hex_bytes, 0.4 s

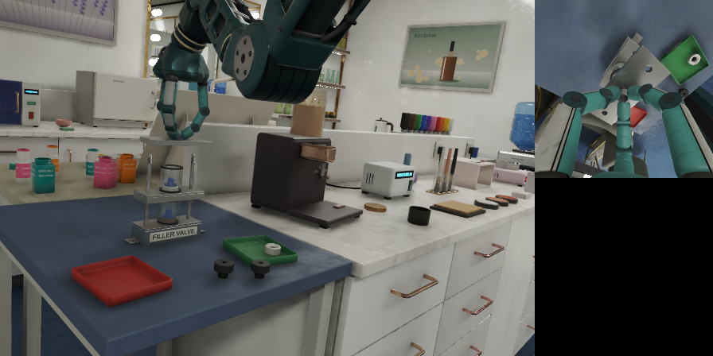R -160 73 796, 0 100 0, 76 0 -65, 10, tips 0 -14 152, 12 7 152, -11 6 152. Camera 1160, 2 18 98, 99 -11 0

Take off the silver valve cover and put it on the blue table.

A419277B17FF80191BED8800800800800800800800800800
